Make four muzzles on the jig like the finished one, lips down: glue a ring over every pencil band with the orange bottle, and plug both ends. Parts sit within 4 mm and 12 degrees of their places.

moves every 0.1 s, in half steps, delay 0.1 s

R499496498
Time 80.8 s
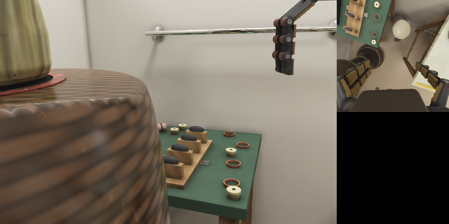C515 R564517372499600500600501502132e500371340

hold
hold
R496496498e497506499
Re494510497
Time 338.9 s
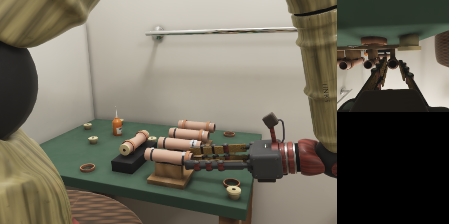C515 R513568401409517537463500407036e535462356

R493496500
hold
hold
R501496497
hold
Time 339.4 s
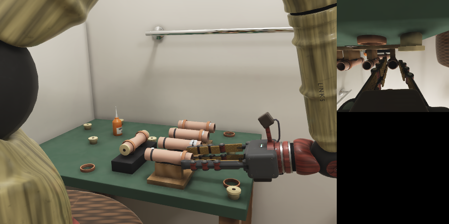C515 R511568402409517537463500407036e535462356

R502496496
hold
hold
hold
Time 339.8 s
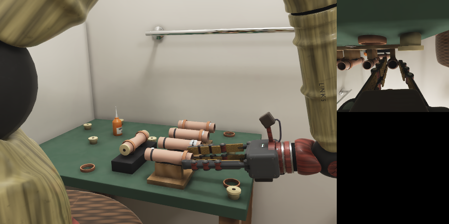C515 R512568401409517537463500407036e535462356

R496498500
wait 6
R495496499
hold
hold
hold
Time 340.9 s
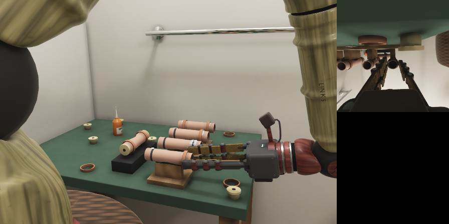C515 R512568401409517537463500407036e535462356

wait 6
R499498498
R501498497
hold
hold
hold
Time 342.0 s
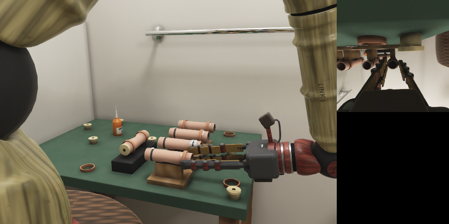C515 R511568401409516537463500407036e535462356

R499496498500500500514
hold
hold
hold
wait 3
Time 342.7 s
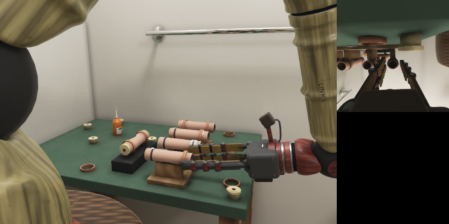C515 R512568401409516537463500407045e535462356

hold
hold
R504494495
R514490492499500498500
R527484487496504489500
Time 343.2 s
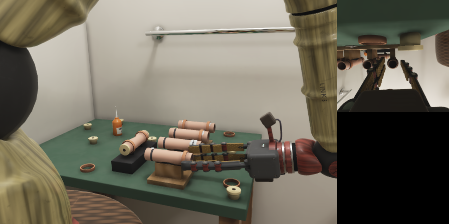C515 R512568401408516537463500407050e535462356

R535482484490508476500
R536480486482514462500
R533486490474520448500
R531490493467524440500
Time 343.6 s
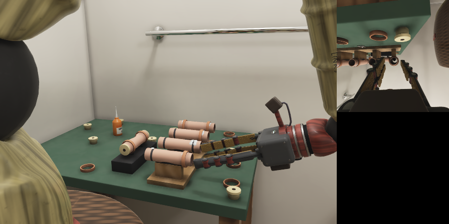C515 R519566399414532540457500409050e531451350

R529492497463524436500
R528494500458524436500
R526496501454524437500
R526498501451526440500
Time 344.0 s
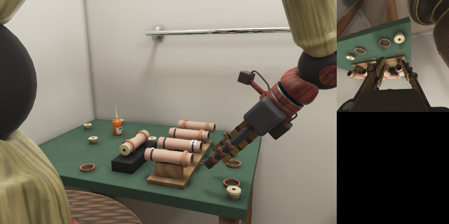C515 R525565398450578537440499420050e510427345

R524500502452524445500
R523502503456522452500
R519506505460518459500
R516512507464516466500
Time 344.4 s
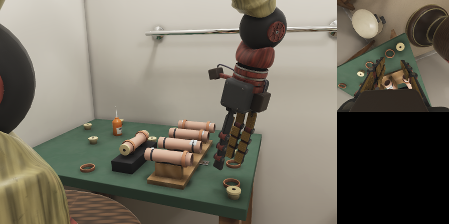C515 R530566399487598513427499431050e491416348

R512522505469514472500
R508526502477510481500
R503522498488504491500
R501514497
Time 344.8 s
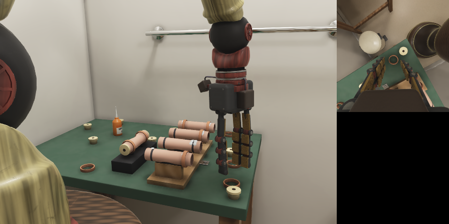C515 R533570400504600494422500438050e487417356

hold
hold
hold
hold
hold
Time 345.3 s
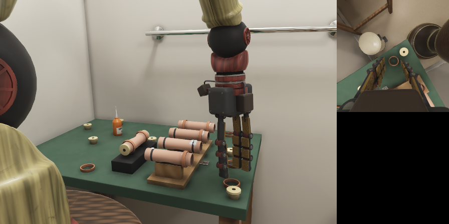C515 R533572400505600493422500438050e488418358

R495506496
R493514495
R493522495
R496524498
R496520498
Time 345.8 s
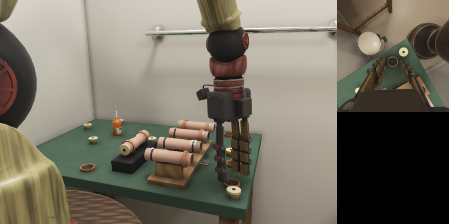C515 R532575399505600493422500438050e489420359

R497514499502500499480
hold
R498500497
hold
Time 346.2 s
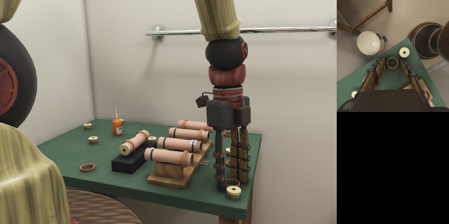C515 R532578400505600494422500438050e491422361

R499498498
hold
hold
hold
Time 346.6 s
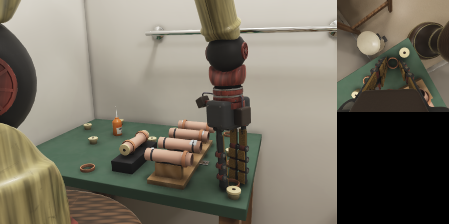C515 R532579399505600494422500438037e491422361

hold
hold
R499496498499500498490
hold
